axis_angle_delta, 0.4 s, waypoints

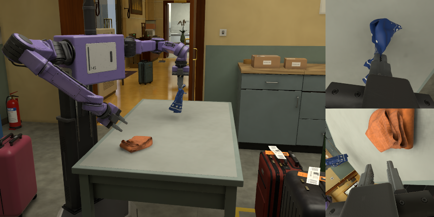R 401 -140 246, -3 76 -65, -20 -64 -74, 30. L 352 382 333, -2 -1 -100, -86 -51 2, 2. Base. Camera 1386 -1075 682, -60 76 -26, 78 62 0

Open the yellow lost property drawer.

right position: 0.1 0.1 0.0; rotation: 0.88 -0.41 -0.25 0.5
left position: 2.5 -2.6 0.7; rotation: -0.37 -0.86 -0.37 0.2; gripper: 0.0
base: 0.0 0.0 0.0
